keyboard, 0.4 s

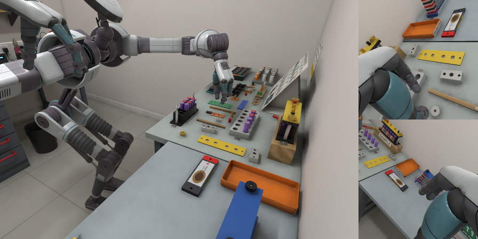R -300 136 498, 1 100 0, 98 -1 -19, 119, tips 21 -14 152, 30 130 154, 6 130 155. L 198 374 879, 0 100 1, -34 -1 94, 17, tips 22 -32 153, 23 -84 155, 9 -54 93. Base. Camera 1296, 1 49 87, 100 -2 0

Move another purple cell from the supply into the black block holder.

L> d90 f7 s18
